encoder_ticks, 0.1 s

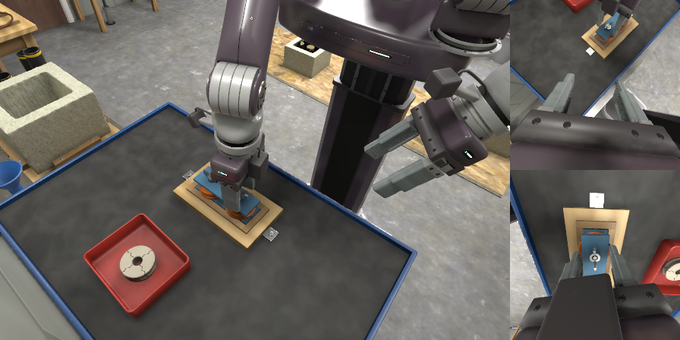R joints -24 52 22 62 0 44 -78, 517 15 67, -1 -1 -100, 98 22 -1, 46. L joints 25 2 48 104 68 41 41, 413 203 185, 36 -50 -79, -82 -57 -1, 66. Torso joints 891. Base. Camera 773 251 532, -51 -41 -75, -64 77 2
1774,2639,2302,2750,2046,2554,1155,46,2329,2066,2596,3232,2825,2512,2512,66,891,0,0,2048

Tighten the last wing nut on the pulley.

1773,2638,2303,2752,2044,2552,993,6,2329,2066,2596,3232,2825,2512,2512,66,891,0,0,2048
